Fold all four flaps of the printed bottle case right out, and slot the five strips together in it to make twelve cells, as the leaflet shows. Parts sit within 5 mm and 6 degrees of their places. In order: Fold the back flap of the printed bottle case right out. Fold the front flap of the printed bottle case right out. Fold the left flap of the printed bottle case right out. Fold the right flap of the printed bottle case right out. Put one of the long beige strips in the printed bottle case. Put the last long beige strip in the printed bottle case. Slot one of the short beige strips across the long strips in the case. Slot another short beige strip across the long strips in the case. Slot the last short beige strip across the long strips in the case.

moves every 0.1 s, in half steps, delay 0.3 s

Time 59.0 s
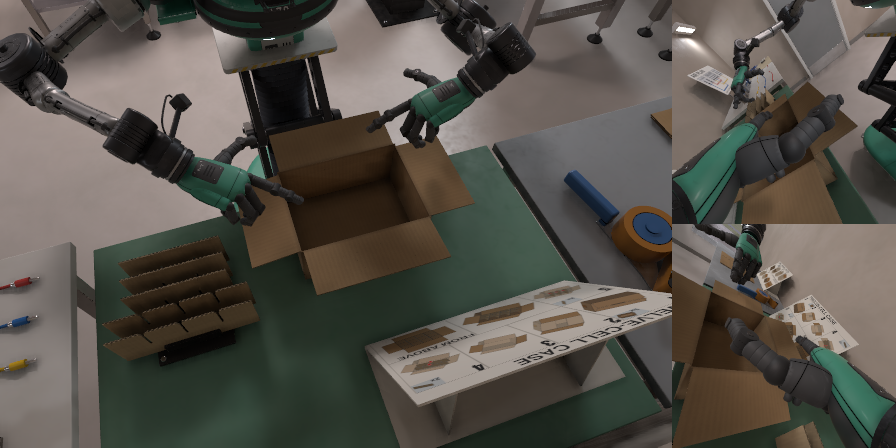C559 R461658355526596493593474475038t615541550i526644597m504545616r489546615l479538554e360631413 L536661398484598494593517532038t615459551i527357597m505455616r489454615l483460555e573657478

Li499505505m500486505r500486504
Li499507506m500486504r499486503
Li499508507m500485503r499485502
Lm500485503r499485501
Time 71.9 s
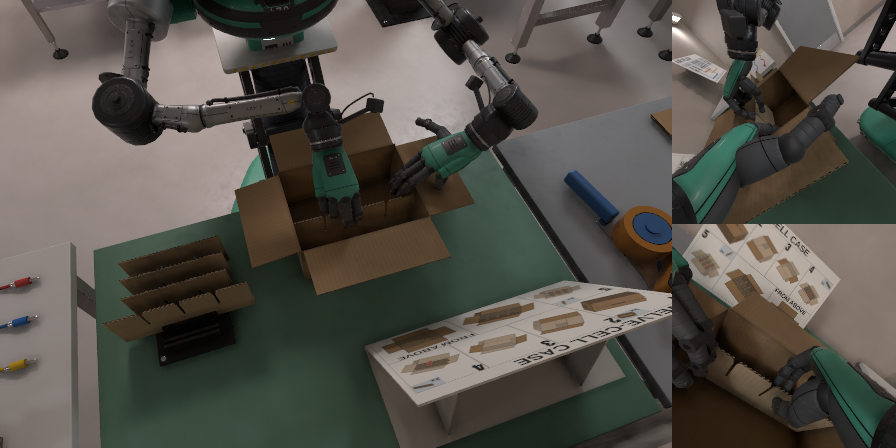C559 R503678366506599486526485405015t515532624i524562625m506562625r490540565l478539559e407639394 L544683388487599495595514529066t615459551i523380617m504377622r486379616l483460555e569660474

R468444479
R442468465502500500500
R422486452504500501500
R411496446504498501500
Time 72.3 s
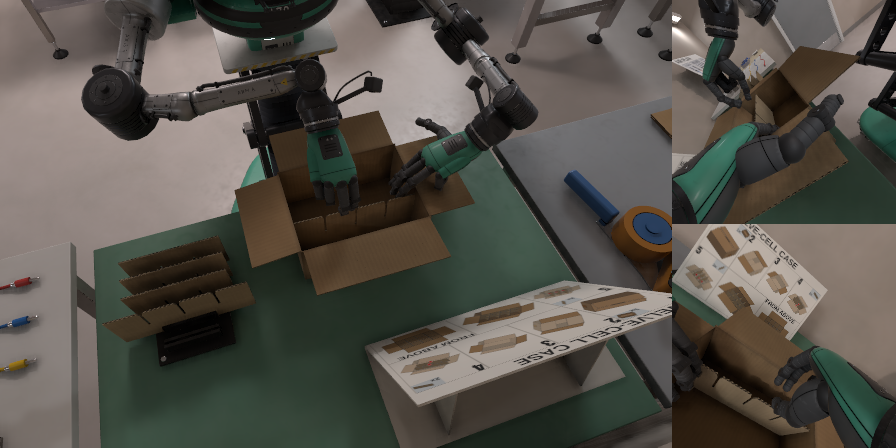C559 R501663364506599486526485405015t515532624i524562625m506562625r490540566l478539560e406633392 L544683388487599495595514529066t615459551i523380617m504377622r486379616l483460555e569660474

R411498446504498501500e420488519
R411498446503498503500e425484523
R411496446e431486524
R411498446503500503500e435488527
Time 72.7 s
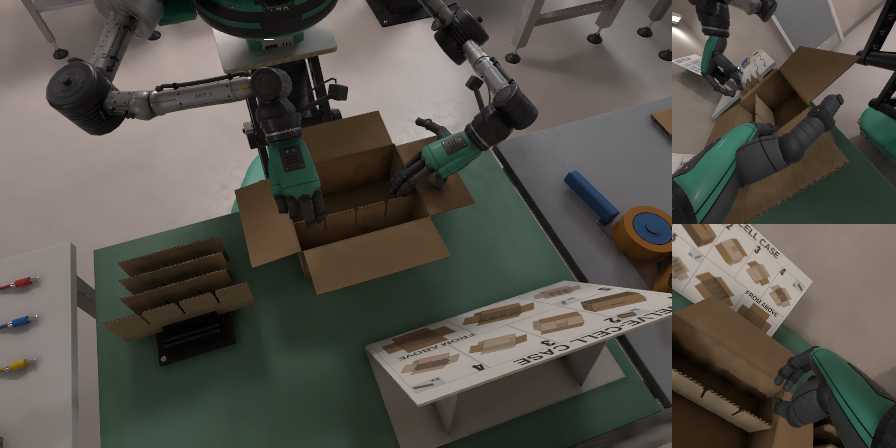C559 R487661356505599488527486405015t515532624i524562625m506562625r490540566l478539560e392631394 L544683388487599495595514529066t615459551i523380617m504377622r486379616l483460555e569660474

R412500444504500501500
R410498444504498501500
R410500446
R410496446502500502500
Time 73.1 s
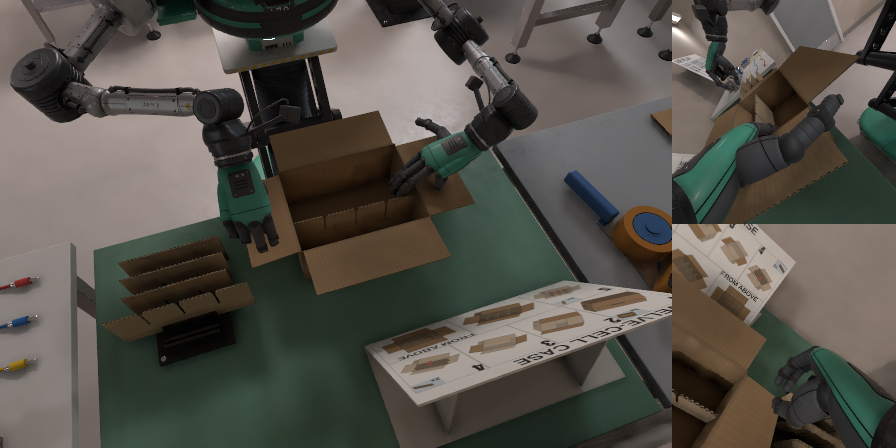C559 R466660343504599490528490405015t515532624i524562625m506562625r490540566l478539560e377628399 L544683388487599495595514529066t615459551i523380617m504377622r486379616l483460555e569660474

R411496446503500503500
R411498446
R413500446502498500500e476488517
R422506452502498500500e483490513
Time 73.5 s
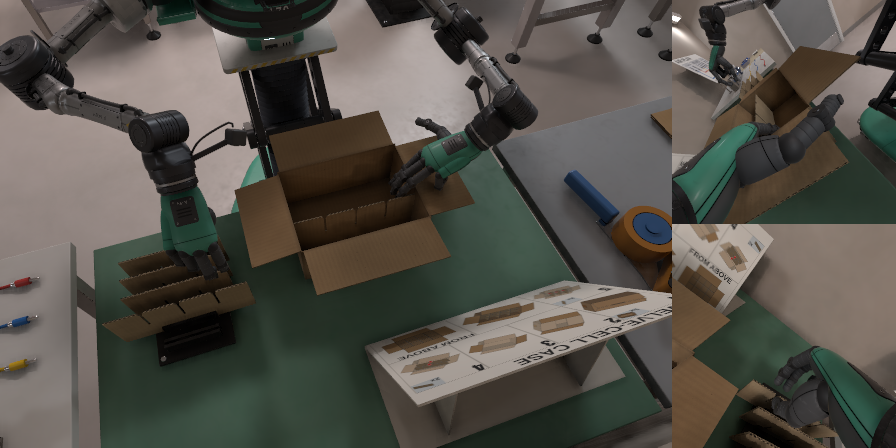C559 R446660331503600492529492405015t515532624i524562625m506562625r490540566l478539560e367626405 L544683388487599495595514529066t615459551i523380617m504377622r486379616l483460555e569660474

R435518459502500500500e490496508
R460540475
R484554490
R496540499
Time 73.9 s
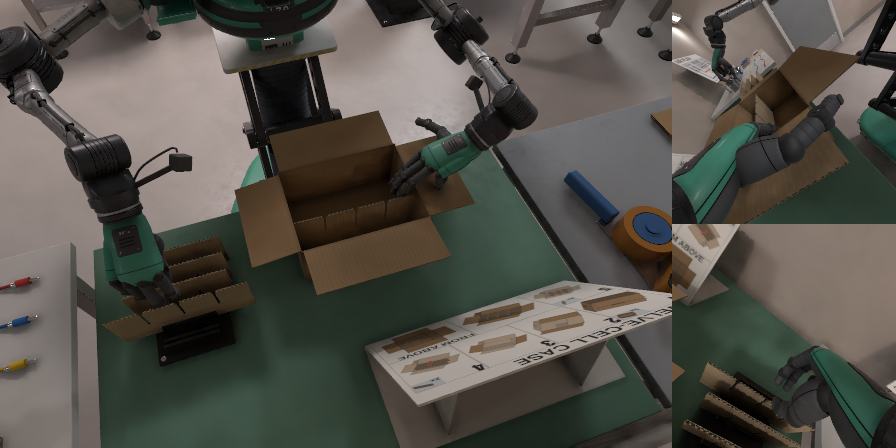C559 R429661320503600495531494405015t515532624i524562625m506562625r490540566l478539560e363624408 L544683388487599495595514529066t615459551i523380617m504377622r486379616l483460555e569660474

hold
hold
hold
R502508502
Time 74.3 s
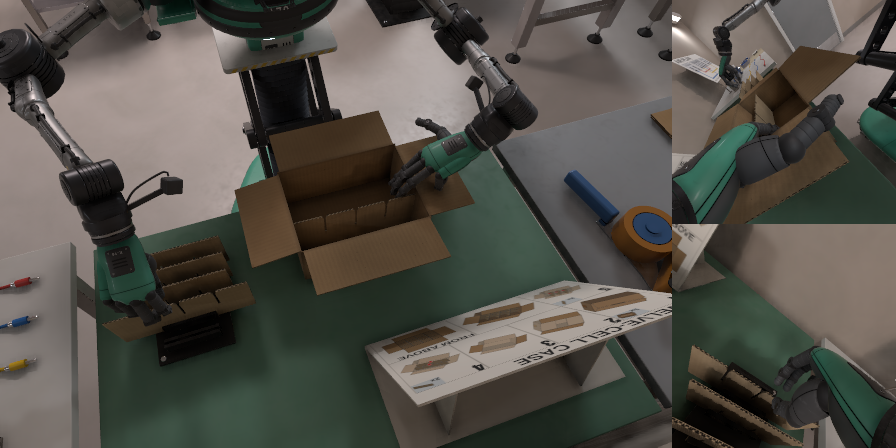C559 R425669318503600495530494405015t515532624i524562625m506562625r490540566l478539560e362626409 L544683388487599495595514529066t615459551i523380617m504377622r486379616l483460555e569660474

R503516503
R502526500
R502530500500498502500
R500530500
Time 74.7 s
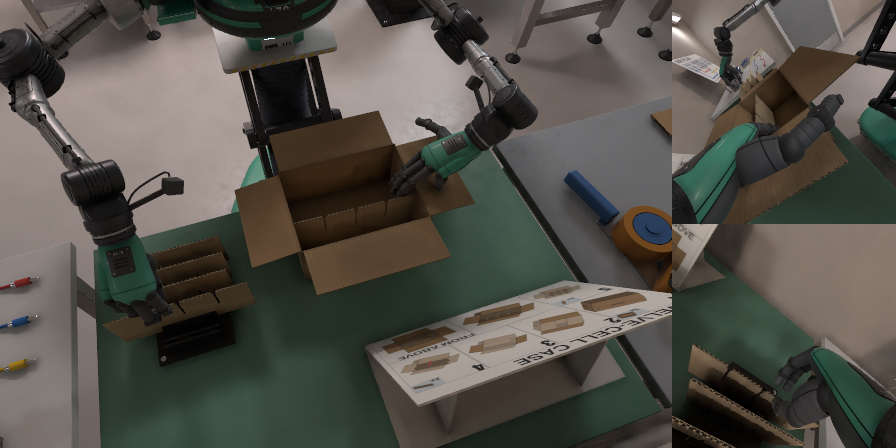C559 R425670318503600495530494405015t515532624i524562625m506562625r490540566l478539560e362626409 L544683388487599495595514529066t615459551i523380617m504377622r486379616l483460555e569660474

R500524502500500500500
R500514502
hold
R500500500
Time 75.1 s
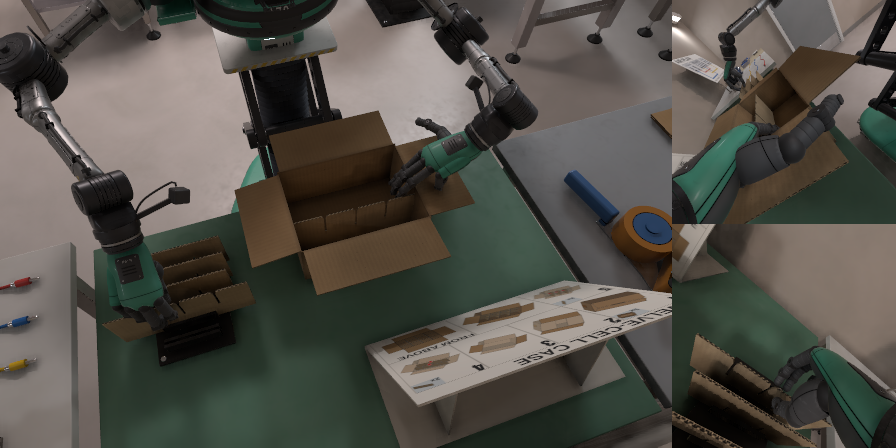C559 R426676318502600495531495405015t515532624i524562625m506562625r490540566l478539560e362628409 L544683388487599495595514529066t615459551i523380617m504377622r486379616l483460555e569660474

hold
Rt500502500i499497500m500497500
Rt500504500i499495500m500495500
hold
Rt500504500i500495500m500495500
Rt500504500i500495500m500495500
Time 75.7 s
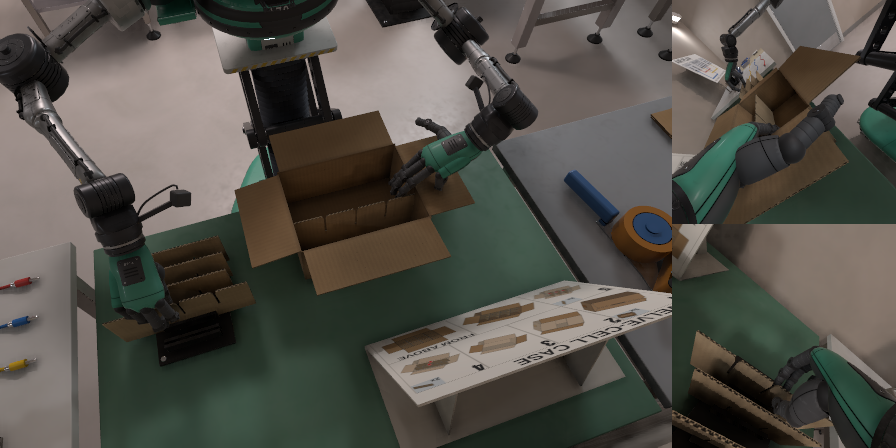C559 R426678318502600495530495405012t515533624i524560625m506560625r490540566l478539560e362629410 L544683388487599495595514529066t615459551i523380617m504377622r486379616l483460555e569660474

Ri500495500m500495500
Rt500504500i500495500m500496500
Rt500502499i500499499m500499499
Rt501507497i499498498m500498498r500500498l501500498
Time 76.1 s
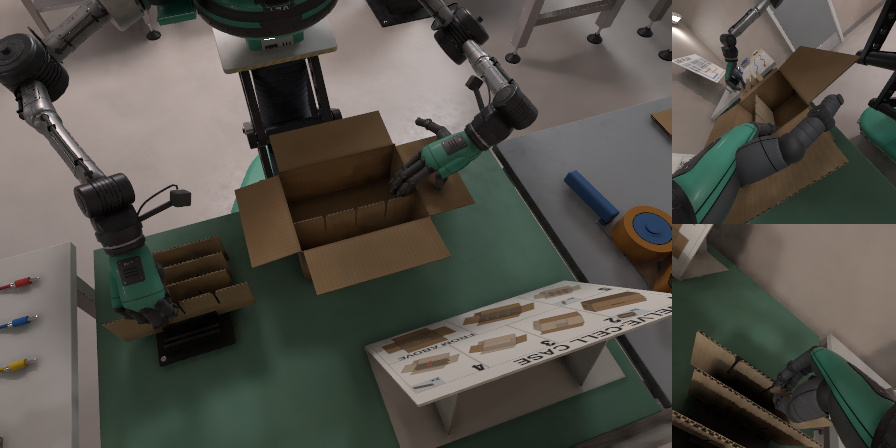C559 R426678318502600495530495405002t515538624i524554626m506554626r490540566l478539560e362629410 L544683388487599495595514529066t615459551i523380617m504377622r486379616l483460555e569660474

Rt501511496i499496498m500496497r500500497
R500494500i499495498l501500497
R500464500r500500497l501500497
R500430500m500495498r500500497
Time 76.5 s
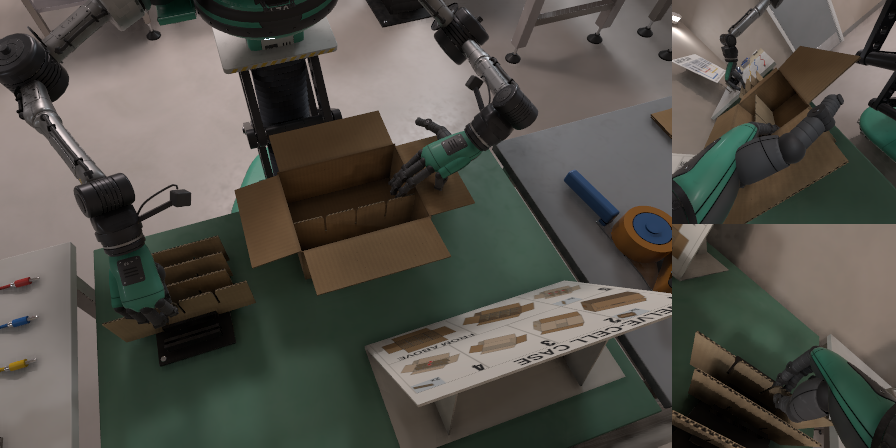C559 R426678318502600495530495405000t515539624i524553625m506553625r490540565l479539559e362628410 L544683388487599495595514529066t615459551i523380617m504377622r486379616l483460555e569660474

R500408500r500500497l501500497
R502402500r500500497
R505400503
R514406509r500501497l500500498e509470488
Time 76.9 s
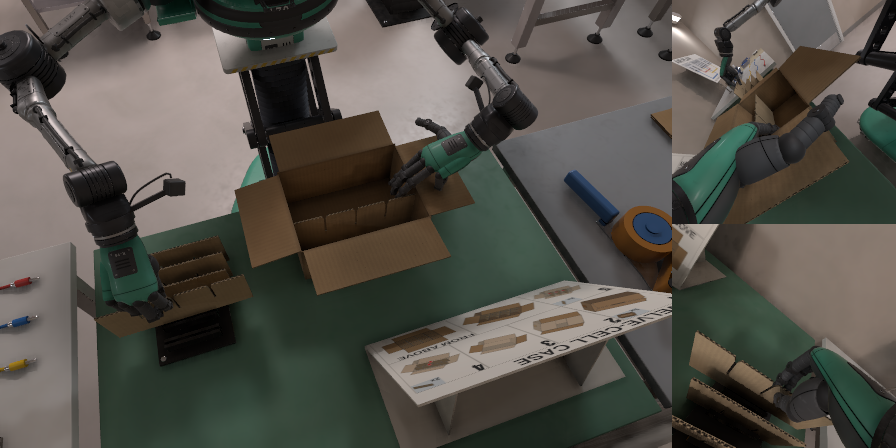C559 R426668318502600495531494405000t515539624i524553625m507553625r490540561l479539556e362627409 L544683388487599495595514529066t615459551i523380617m504377622r486379616l483460555e569660474

R533430528500496500500
R555458547500492500500
R574484563500490500500r499501499l500501499
R583496571500488500500
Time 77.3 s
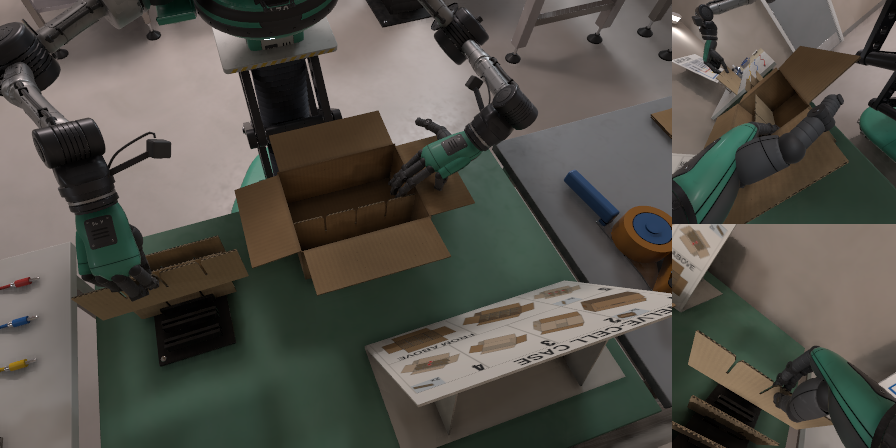C559 R427650319502600495531494405000t515539624i524553625m507553625r491540559l479539554e363621408 L544683388487599495595513529066t615459551i523380617m504377622r486379616l483460555e569660474

R586504574500488500500
R588502574500488498500r500501499l500501499e519500486
R588502576500488498500
R586500574500488500500
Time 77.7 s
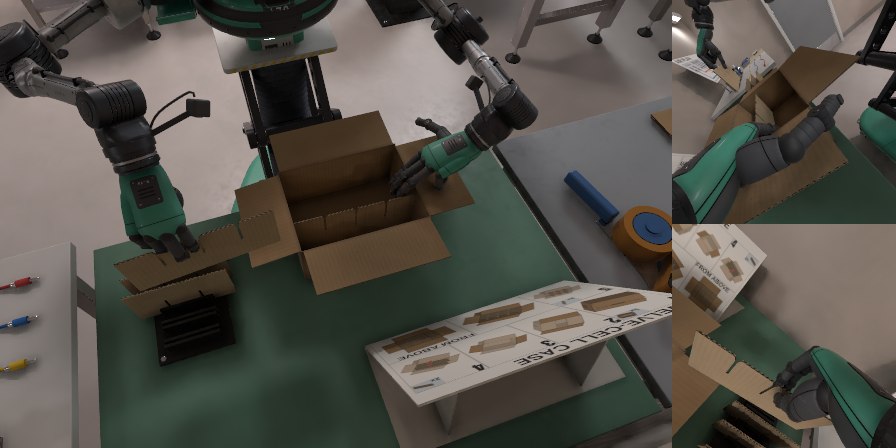C559 R443645333502600494538494408000t515539624i524553625m507553625r490541557l479540552e364621406 L544683388487599495595514529066t615459551i523380617m504377622r486379616l483460555e569660474

R586504574502488500500r500502499l500501500
R586502574500488498500
R586502574500488498500e549502472
R586502574500488500500e560498470
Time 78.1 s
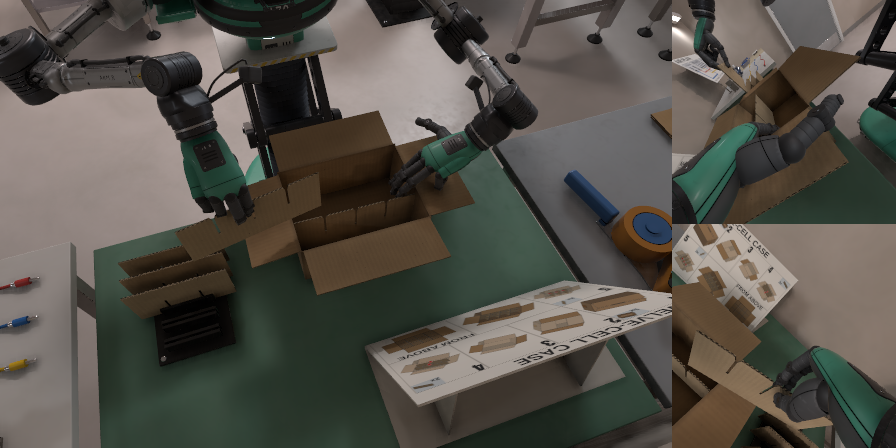C559 R460645347503600494545493411000t515539624i524553625m507553625r490542556l478541551e370621403 L544683388487599495595513529066t615459551i523380617m504377622r486379616l483460555e569659474

R588502574500490500500e566500471
R588500574500492498500
R586502576
R579500570500498500500t502510496m499495497
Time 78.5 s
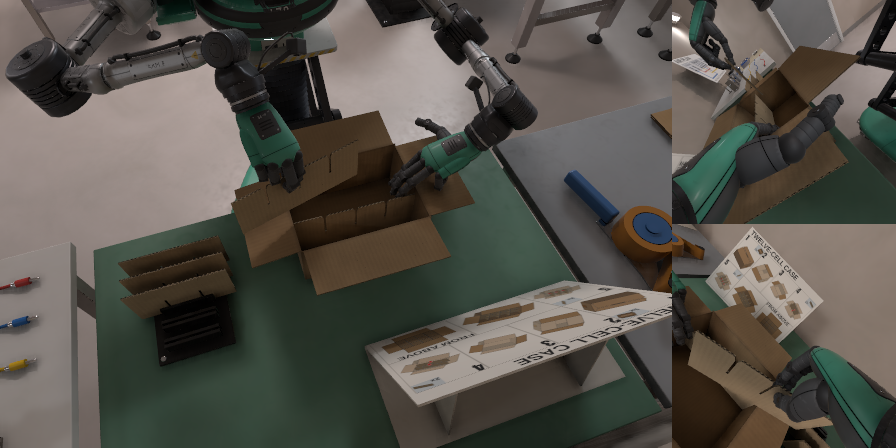C559 R481646365504600494553493416000t515539624i524553625m507553625r490543556l478542551e381622397 L544683388487599495595513529066t615459551i523380617m504377622r486379616l483460555e569660474

R550500544
R519500516
hold
hold
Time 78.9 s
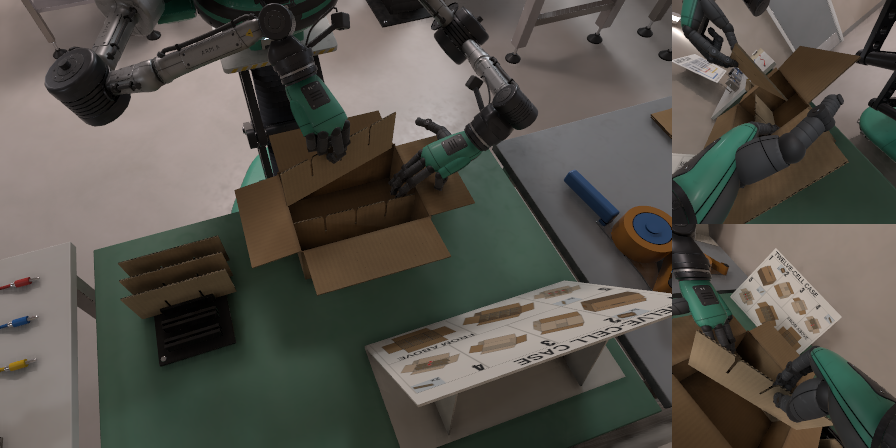C559 R496647379504600495556493417000t515539624i524553625m507553625r490543556l478542551e398623392 L544683388487599495595513529066t615459551i523380617m504377622r486379616l483460555e569659474

hold
hold
R498508500498496498500
R498518498497494495500
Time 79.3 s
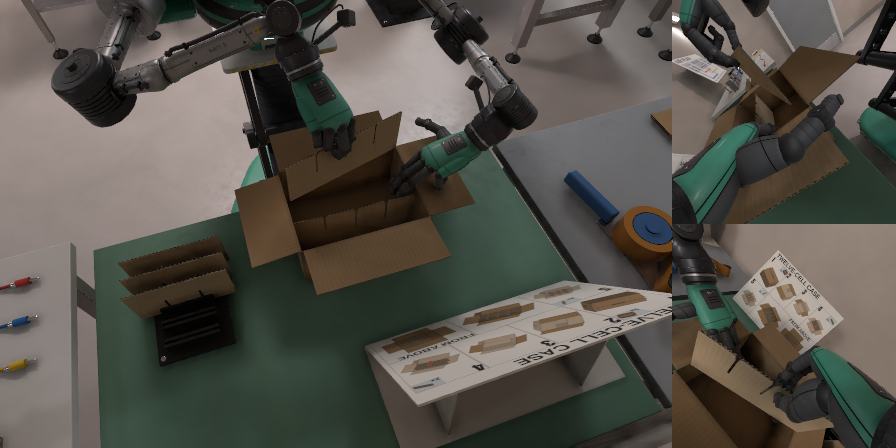C559 R499647381504600495556493417000t516539623i524553625m506553625r490543556l478542551e400623391 L544683388487599495595513529066t615459551i523380617m504377622r486379616l483460555e569659474

R498530500499498496500
R500538502500506498500e496512501
R499540504500518500500
R499536504500528500500
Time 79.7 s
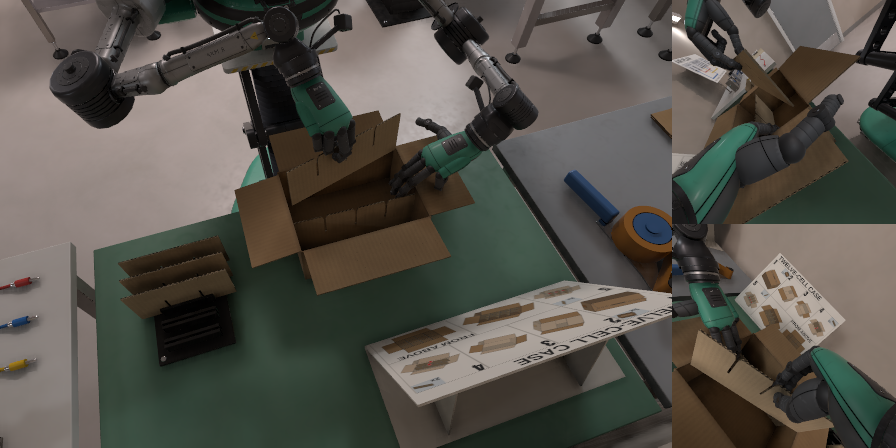C559 R499649380506600494558491419000t516539623i524553625m506553625r490543556l478542551e398624392 L544683388487599495595514529066t615459551i523380617m504377622r486379616l483460555e569659474

R501536504502530500500
R500542502503526503500
R500546500503520503500
R500550498503514503500
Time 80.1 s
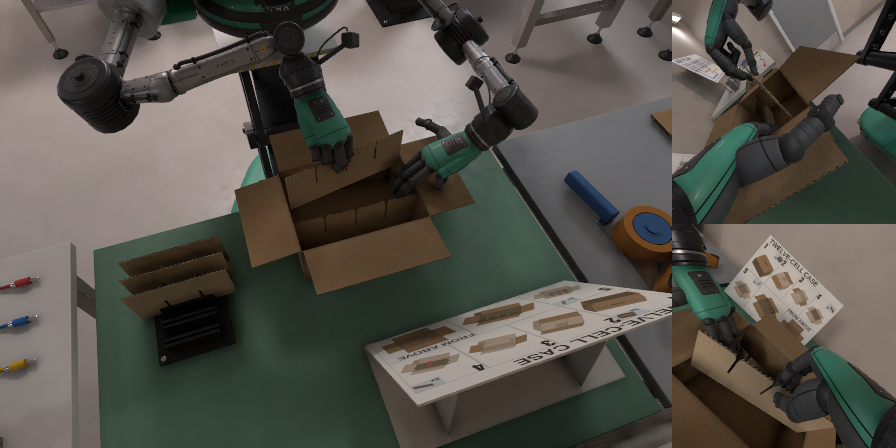C559 R499657381506600493547491412000t516539623i524553625m506553625r490543556l478542551e400627392 L544683388487599495595514529066t615459551i523380617m504377622r486379616l483460555e569660474

R501552494504508501500
R502552492504504501500e501516504
R500546492504502501500
R502536492504500501500
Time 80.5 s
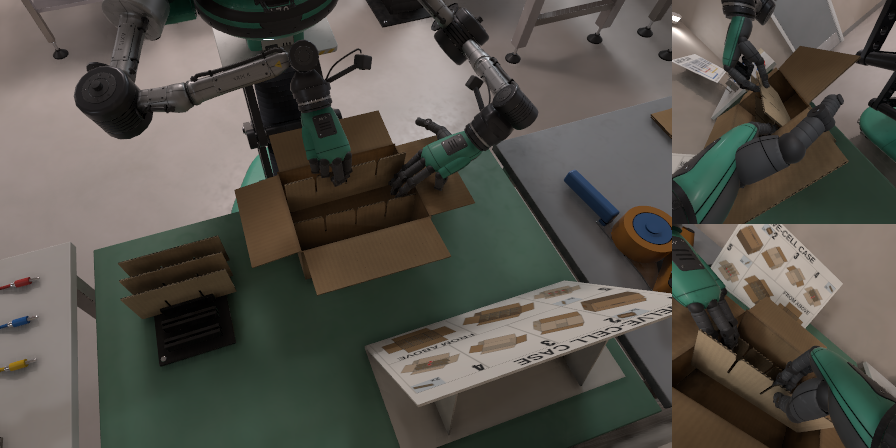C559 R499668381503600496533495406000t516539623i524553625m506553625r490543556l478542551e404632392 L544683388487599495595513529066t615459551i523380617m504377622r486379616l483460555e569660474

R501526494
R500518498
hold
hold
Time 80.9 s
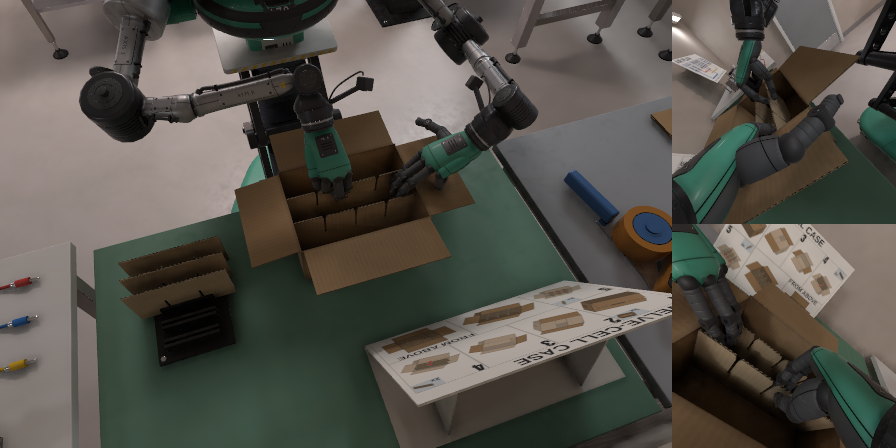C559 R499677379503600499532498405000t516539623i524553625m506553625r490543556l478542551e404635393 L544683388487599495595514529066t615459551i523380617m504377622r486379616l483460555e569660474

hold
R500500500t501507498i499496499m499497499
Rt500502500i500499500m500499500
Rt500499500i500501500m500501500
Rt500499500
Rt500498500i500502500m500502500
Rt500498500i500503500m500503500
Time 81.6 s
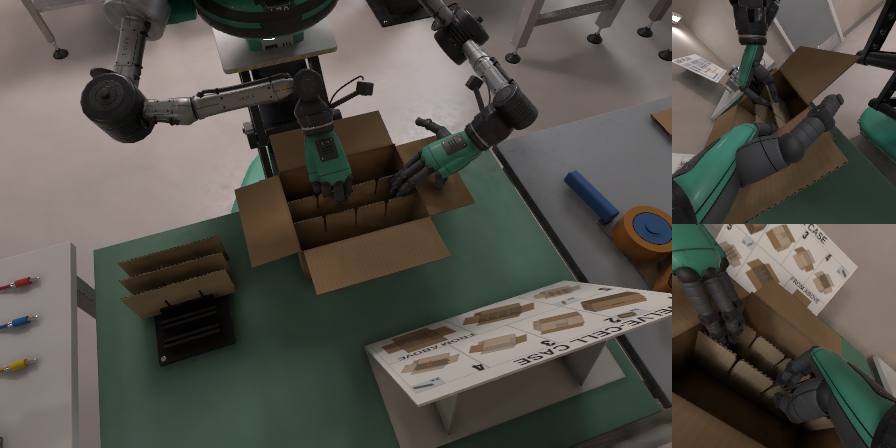C559 R499679379503600499532498405000t515538624i524553626m506553625r490543556l478542551e404636394 L544683388487599495595514529066t615459551i523380617m504377622r486379616l483460555e569660474

Rt500495500i500507500m500507500r500499501l500499501
Rr500499502l500500503
Rm500505500r500498506l501498505
Rr500499504l500499503
Rr500498506l501497504
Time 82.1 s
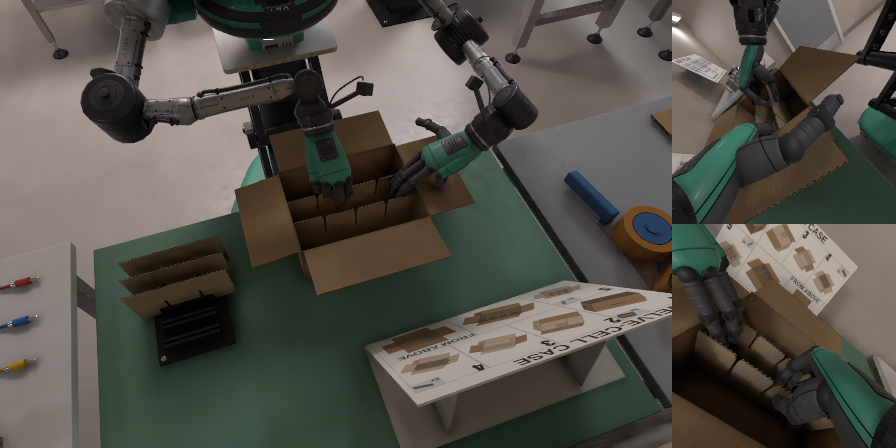C559 R499679379503600499532498405007t515535624i524557625m506557625r490543556l478542551e404636394 L544683388487599495595514529066t615459551i523380617m504377622r486379616l483460555e569660474

Rr500499505
Rl501499503
hold
Rr500500501
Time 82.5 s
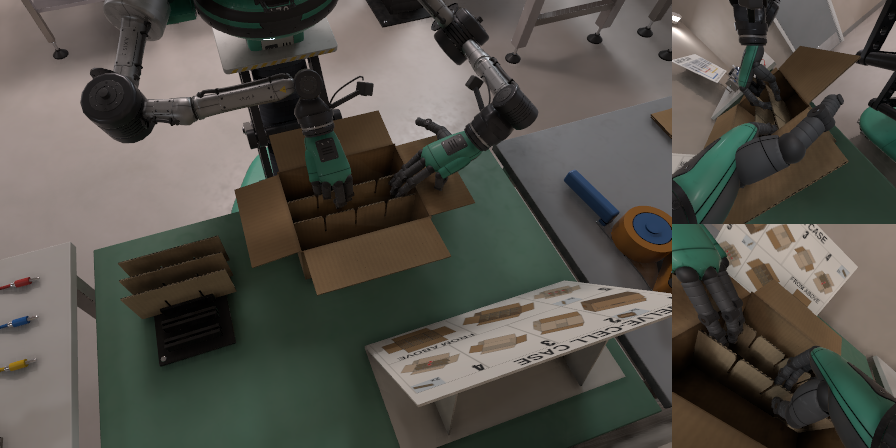C559 R499679379503600499532498405014t515532624i524561625m506562625r490541561l478540555e404636394 L544683388487599495595514529066t615459551i523380617m504377622r486379616l483460555e569660474

R500498500l500501501
R500488500
R500472500
R498446500
R495426497e502464490
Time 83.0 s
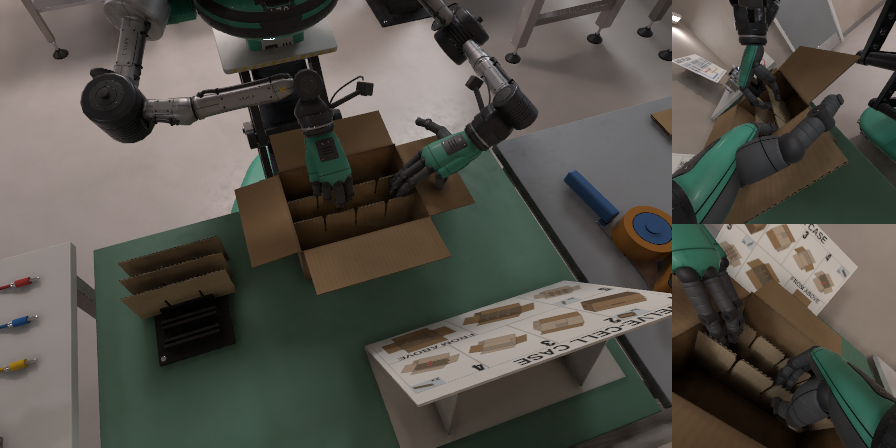C559 R499679379503600499532498405014t515532624i524561625m506562625r490540566l479538559e404636394 L544683388487599495595514529066t615459551i523380617m504377622r486379616l483460555e569660474

R481430486
R461446473500502502500
R436468455
R416486443
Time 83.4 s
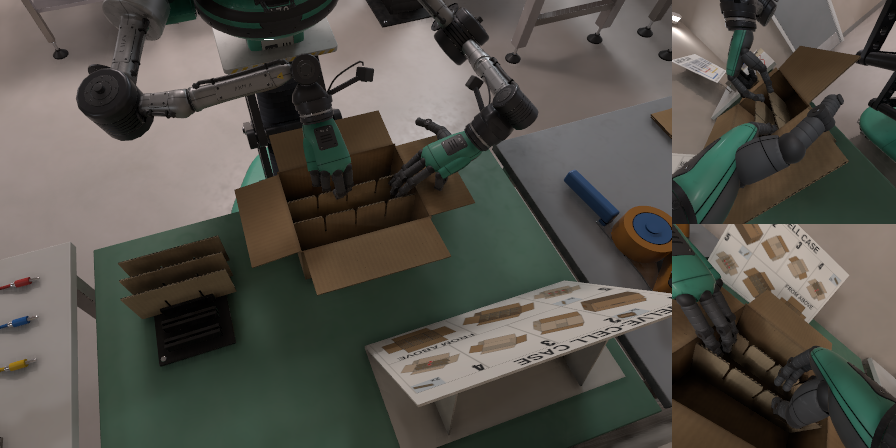C559 R499669378503600499532498405014t515532624i524561625m506562625r490540566l479539559e404632392 L544683388487599495595514529066t615459551i523380617m504377622r486379616l483460555e569660474

R407496437498500500500
R407498437e412488530
R409498437e421482532
R409496437
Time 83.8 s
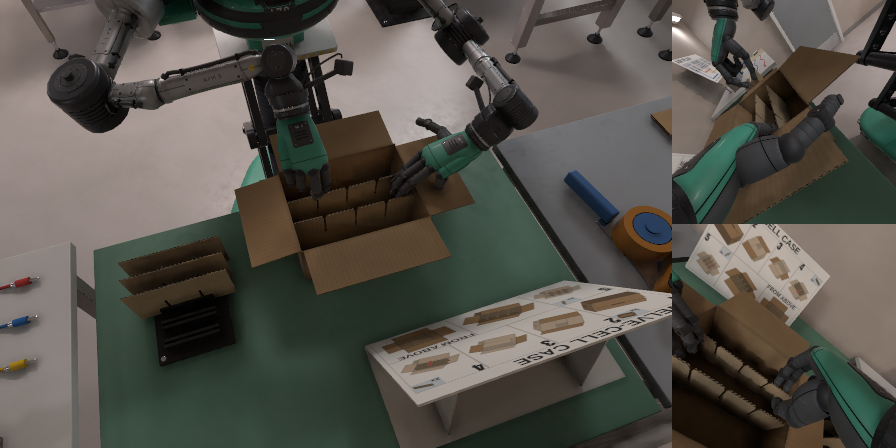C559 R486661370502600498531498405014t515532624i524561625m506562625r490540566l479539559e392628394 L544683388487599495595514529066t615459551i523380617m504377622r486379616l483460555e569660474

R407498437498502502500
R408496435
R410496435
R410498435
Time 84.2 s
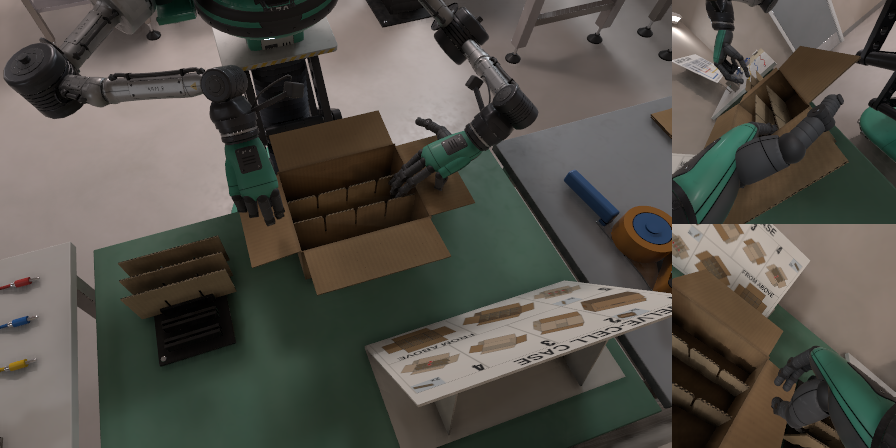C559 R467660356502600497531497405014t515532624i524561625m506562625r490540566l479539559e374626400 L544683388487599495595514529066t615459551i523380617m504377622r486379616l483460555e569660474

R409496437
R409498437498500502500
R416504443
R429516452e482492517
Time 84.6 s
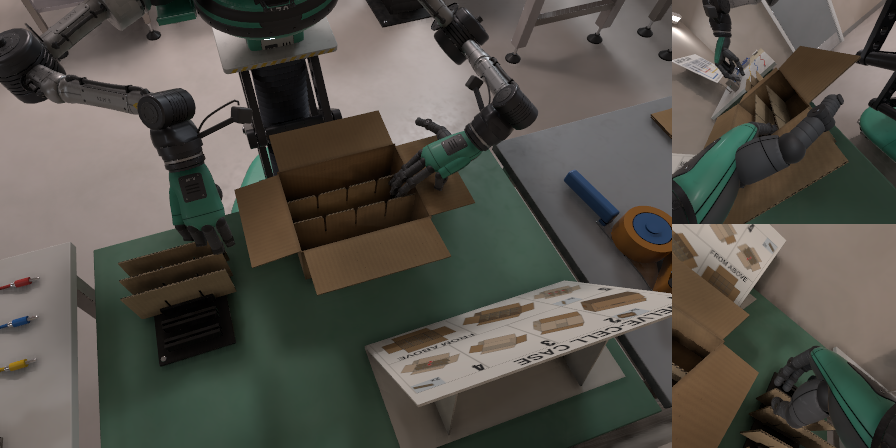C559 R447660342502600496530496405014t515532624i524561625m506562625r490540566l479539559e363624408 L544683388487599495595514529066t615459551i523380617m504377622r486379616l483460555e569660474

R455538470
R478554487498502500500
R494542499
R500516500
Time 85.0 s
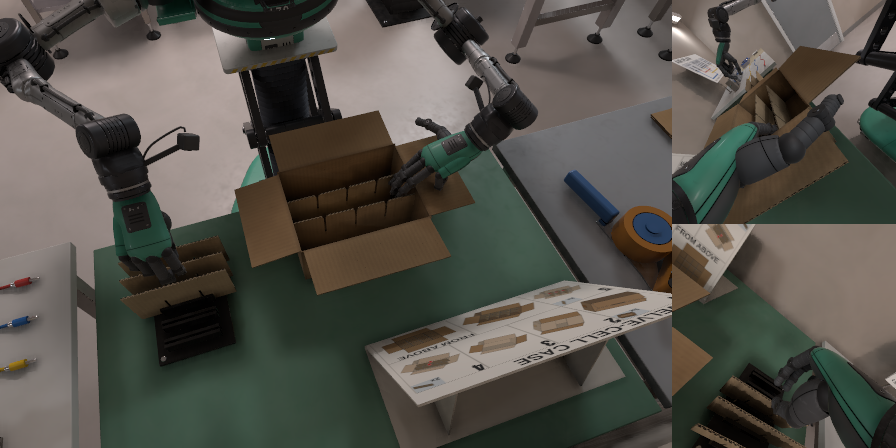C559 R431660331502600496531495405014t515532624i524561625m506562625r490540566l479539559e358622413 L544683388487599495595514529066t615459551i523380617m504377622r486379616l483460555e569660474

hold
hold
R502508502500498500500
R502518502
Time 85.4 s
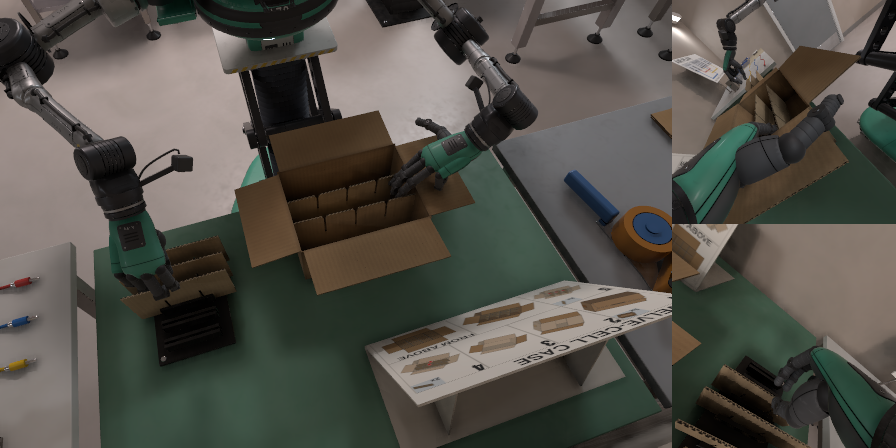C559 R427669328502600495530495405014t515532624i524561625m506562625r490540566l479539559e357624414 L544683388487599495595514529066t615459551i523380617m504377622r486379616l483460555e569660474

R500526502
R500530500
R500530500
R502526500
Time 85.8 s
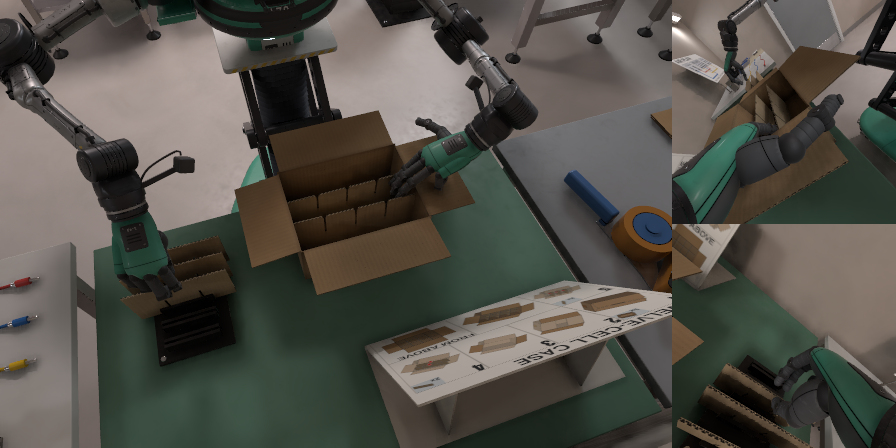C559 R427671328502600495531495405014t515532624i524561625m506562625r490540566l479539559e357624414 L544683388487599495595514529066t615459551i523380617m504377622r486379616l483460555e569660474

R500514502
R500504502
hold
hold
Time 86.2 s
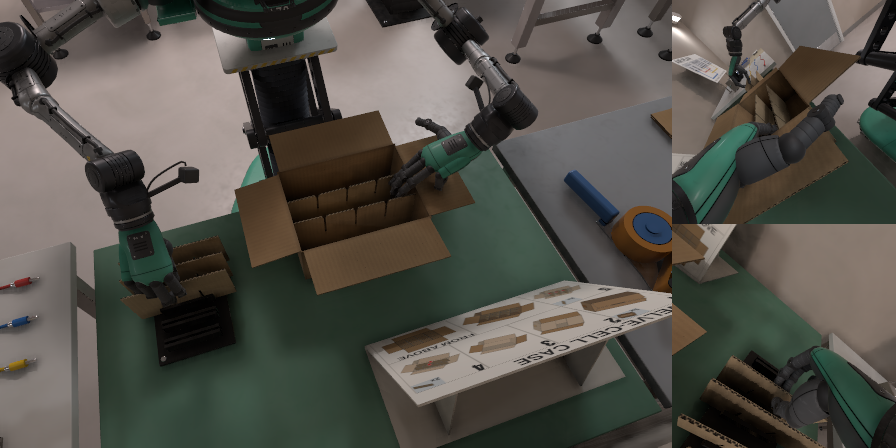C559 R427677328502600495531495405014t515532624i524561625m506562625r490540566l479539559e357626414 L544683388487599495595514529066t615459551i523380617m504377622r486379616l483460555e569660474

Rt500503501i500495500m500496501
hold
Rt500504500i500494500m500495500
Rt500505500i500494500m500494500
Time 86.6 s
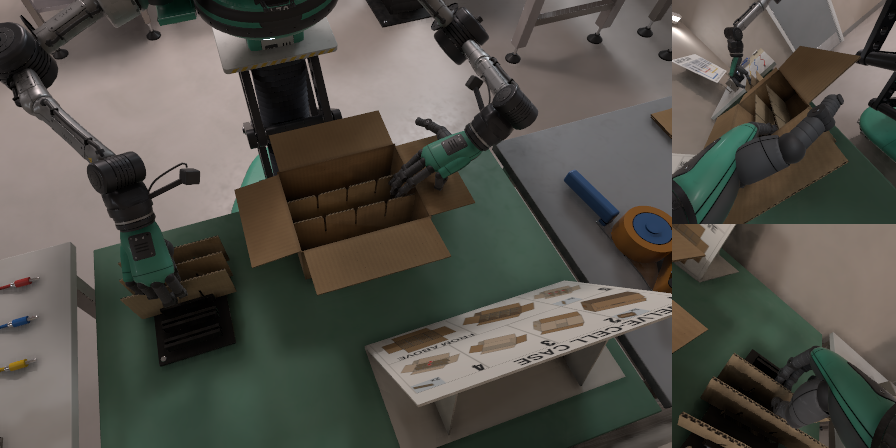C559 R427678328502600495530495405014t515532624i524561625m506562625r490540566l479539559e357626414 L544683388487599495595514529066t615459551i523380617m504377622r486379616l483460555e569660474

Rt499505500i500494500m500494500
Rt499505500m500495500
R500482500t500501499i499498499m500499499
R500450498t501506497i499497498m500498498r500500499
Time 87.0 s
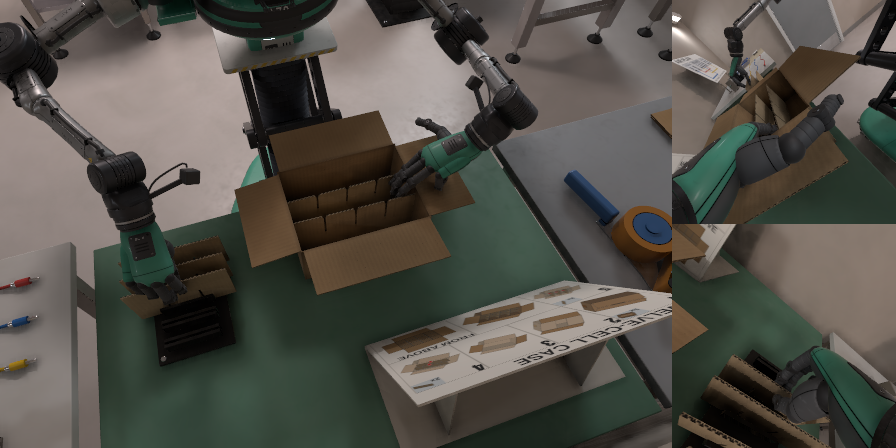C559 R427678328502600495530495405003t516537625i524554626m506555626r490540566l479539559e357626414 L544683388487599495595514529066t615459551i523380617m504377622r486379616l483460555e569660474

R500420498t501510496i498495498m499496497r500500497l500500497
R500408500t501513496i498494498m499495498l501500497
R502402500r500500497e501472494
R505400503t501511497m500495498r500500497l501501498
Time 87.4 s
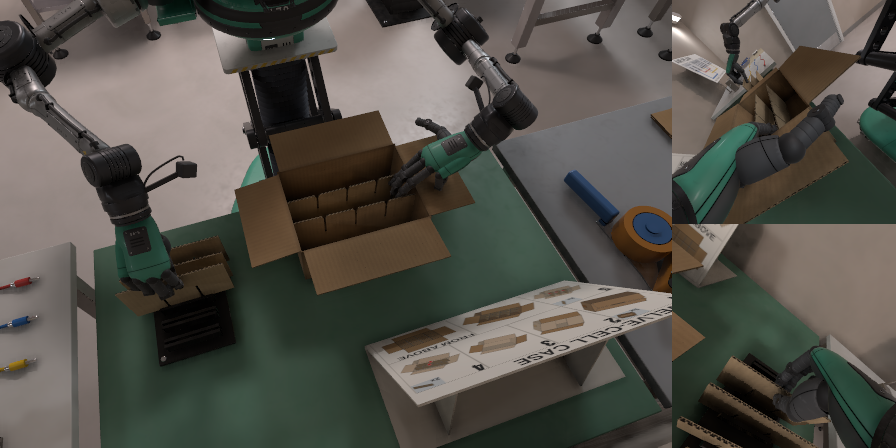C559 R427671328502600495530494405000t515538624i524552625m507553625r490540565l479539559e357625414 L544683388487599495595514529066t615459551i523380617m504377622r486379616l483460555e569660474

R520414511500494500500l501500498
R540442523500482500500r500500497l500500498
R558470533500472500500r500500497l500500498
R573488542500466498500
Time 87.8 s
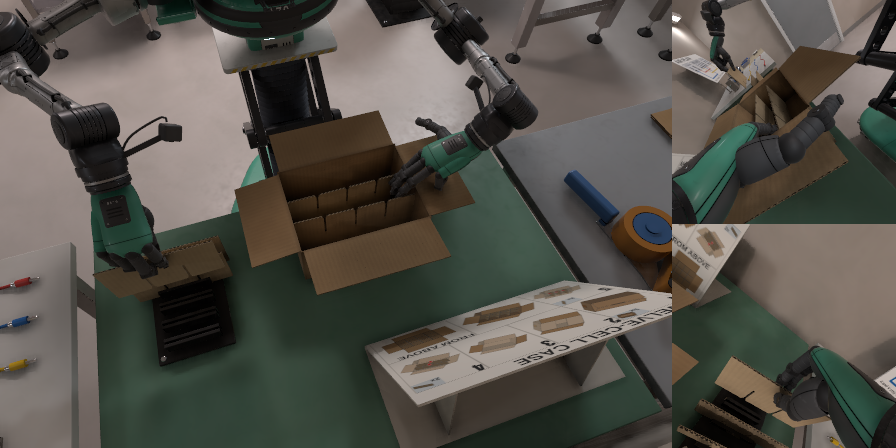C559 R428650329502600495531494405000t515539624i523552626m506553625r490540562l479540556e358620413 L544683388487599495595513529066t615459551i523380617m504377622r486379616l483460555e569660474

R582498546500464498500r500501497l500501498
R584502549500464500500
R584502549500462500500e525502479
R584500549500462498500r499501499l500501499
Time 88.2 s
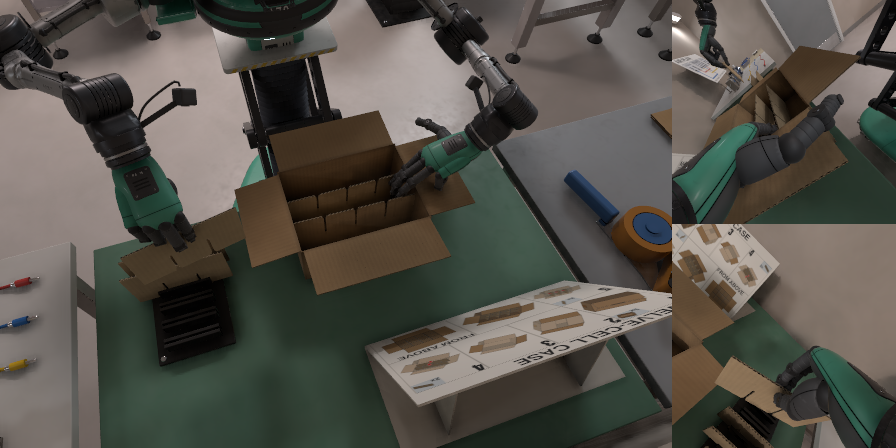C559 R441644336503600495550494414000t515539624i523552626m506553625r491540559l479540553e360619410 L544683388487599495595513529066t615459551i523380617m504377622r486379616l483460555e569660474

R582500548500464498500
R582500548500464498500
R582500548500464498500r500502499l500501499
R584500547500464500500
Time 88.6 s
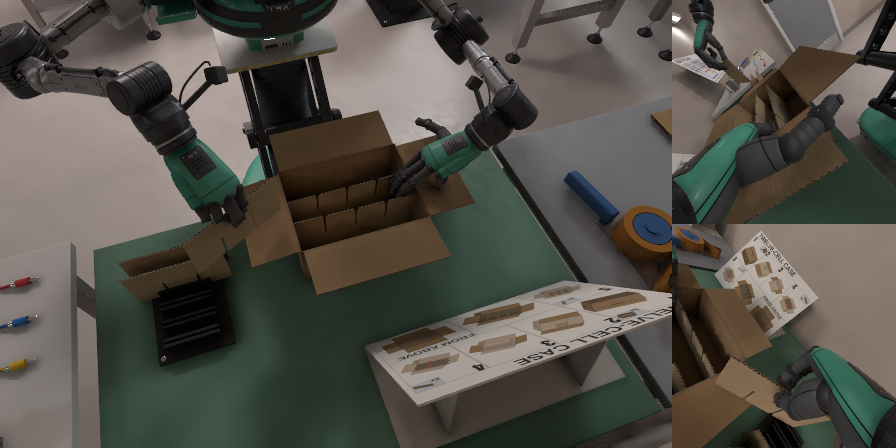C559 R459645347505600496572494431000t515539624i523552626m506553625r490541557l478541552e366620405 L544683388487599495595513529066t615459551i523380617m504377622r486379616l483460555e569660474

R584502547500464500500e551502472
R584502549500464498500
R582500548500464498500
R582500548500464498500
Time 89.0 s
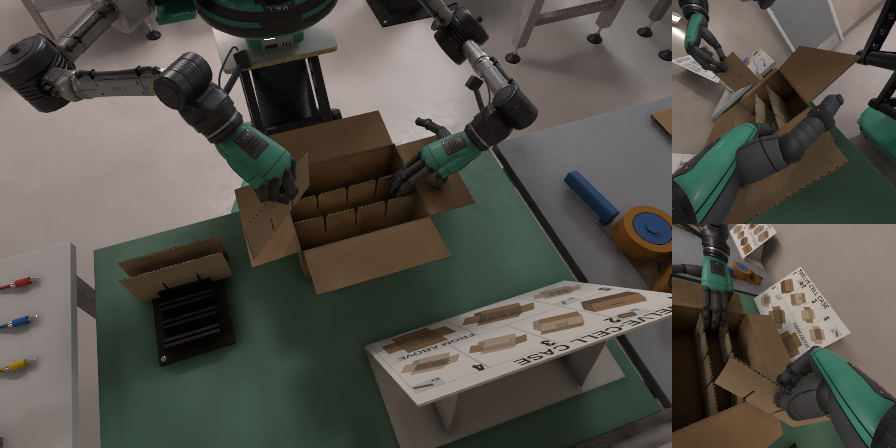C559 R477645357506600497588494452000t515539624i523552626m506553625r490543556l478542551e375622399 L544683388487599495595513529066t615459551i523380617m504377622r486379616l483460555e569660474

R582500546500464498500
R584500549500464498500
R565500539500472500500
R531500519500486500500
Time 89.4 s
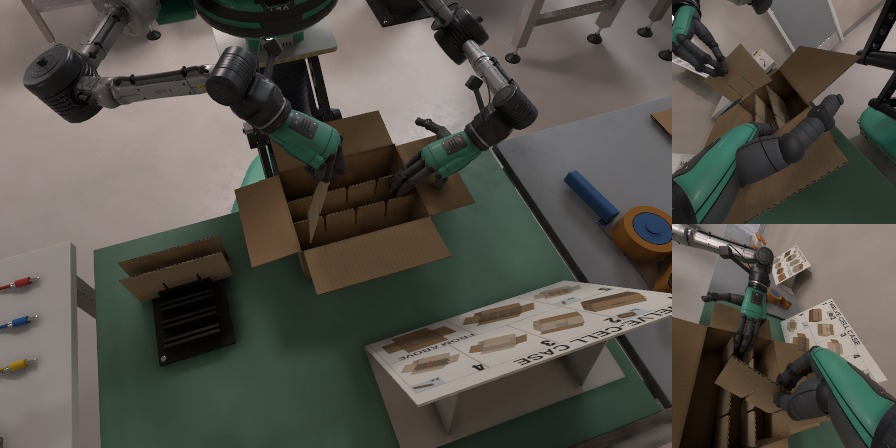C559 R495645368507600499597493477000t515539624i523552626m506553625r490543556l478542551e388623394 L544683388487599495595513529066t615459551i523380617m504377622r486379616l483460555e569660474

R505500503
hold
hold
hold
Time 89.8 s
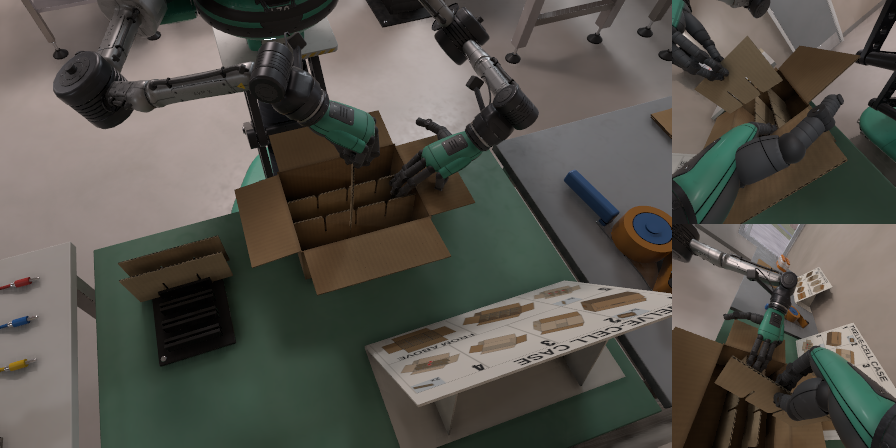C559 R506646374506600500600494494000t515539624i523552626m506553625r490543556l478542551e400624391 L545683388487599495595514529066t615459551i523380617m504377622r486379616l483460555e569660474

R500508502499504496500
R499516504499506494500e483506504
R497524503
R500526502500496498500
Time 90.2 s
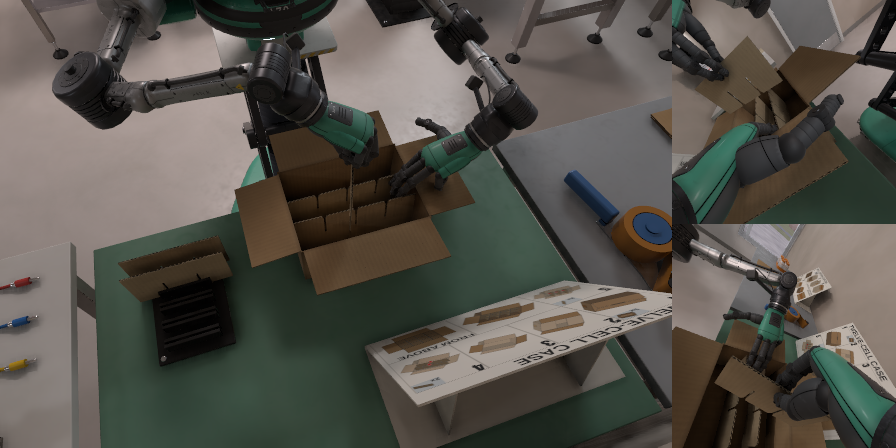C559 R506646374507600500600493493000t515539624i523552626m506553625r490543556l478542551e400624391 L544683388487599495595514529066t615459551i523380617m504377622r486379616l483460555e569660474

R500522500500482500500
R500510500500472500500
R500504500500466500500
R500502500502464500500
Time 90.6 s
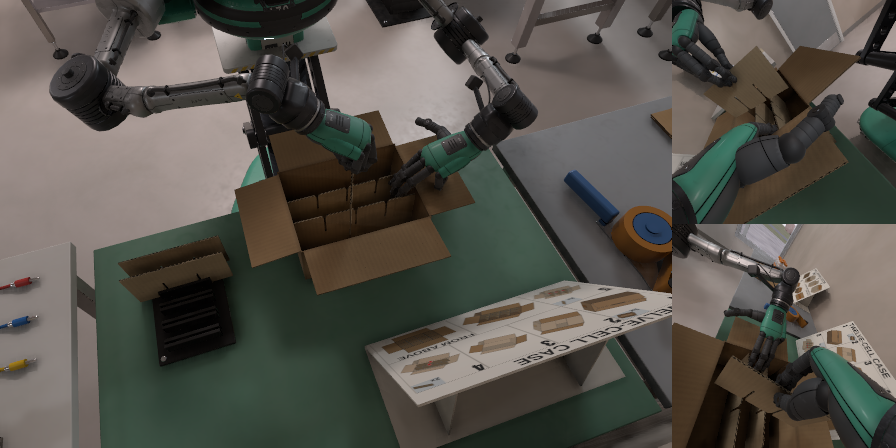C559 R506651374510600500599490494000t515539624i523552626m506553625r490543556l478542551e397626392 L544683388487599495595513529066t615459551i523380617m504377622r486379616l483460555e569659474

R498504500500470500500
R500506500500476500500
R500514500500486500500
R500522500
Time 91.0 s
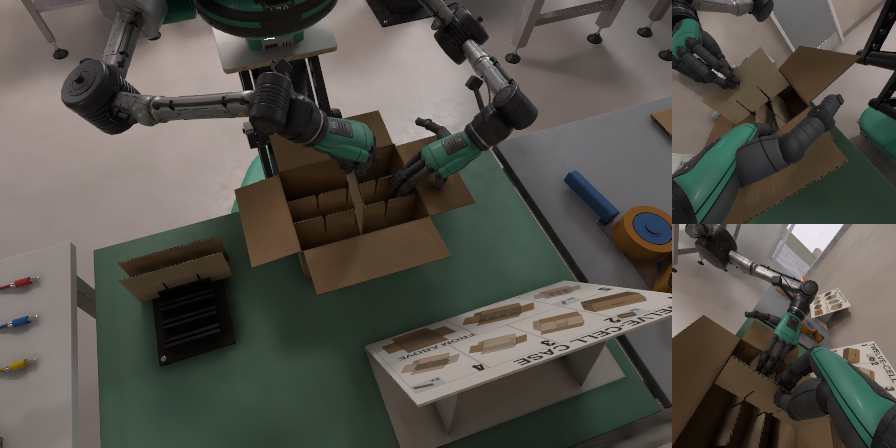C559 R506652374509600503598490518000t515539624i523552626m506553625r490543556l478542551e401628392 L544683388487599495595514529066t615459551i523380617m504377622r486379616l483460555e569659474

R498534500
R498542500
R500544502
R500544502e495514503
